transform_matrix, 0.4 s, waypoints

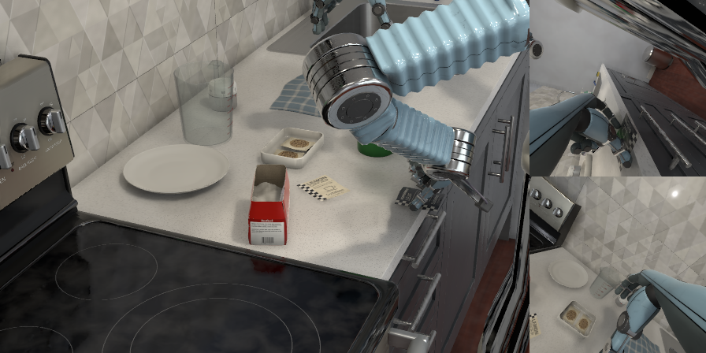R 455 -127 1170, 0 0 -100, 100 0 0, 108, tips 16 23 126, 25 155 127, 7 155 127, -11 156 122, -28 156 103. L 278 -10 926, 50 0 -87, 0 100 0, 29, tips 17 -52 128, 16 -125 128, 7 -69 80, -10 -63 70, -21 -61 61. Camera -54 1335 1684, 38 -80 -47, -91 -42 -3
right matrix: 0.000 1.000 -0.001 0.455 1.000 0.000 0.000 -0.127 0.000 -0.001 -1.000 1.170; gripper: 0.108; thumb: 0.016 0.023 0.126; index: 0.025 0.155 0.127; middle: 0.007 0.155 0.127; ring: -0.011 0.156 0.122; little: -0.028 0.156 0.103
left matrix: -0.865 -0.001 0.501 0.278 -0.002 1.000 0.000 -0.010 -0.501 -0.001 -0.865 0.926; gripper: 0.029; thumb: 0.017 -0.052 0.128; index: 0.016 -0.125 0.128; middle: 0.007 -0.069 0.080; ring: -0.010 -0.063 0.070; little: -0.021 -0.061 0.061

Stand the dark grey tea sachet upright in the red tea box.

right matrix: 0.000 1.000 0.000 0.455 1.000 0.000 0.000 -0.127 0.000 0.000 -1.000 1.170
left matrix: -0.820 -0.002 0.573 0.276 -0.004 1.000 -0.002 -0.007 -0.573 -0.004 -0.820 0.948; gripper: 0.049; thumb: 0.017 -0.038 0.127; index: 0.016 -0.139 0.128; middle: 0.007 -0.069 0.081; ring: -0.009 -0.063 0.071; little: -0.020 -0.061 0.062
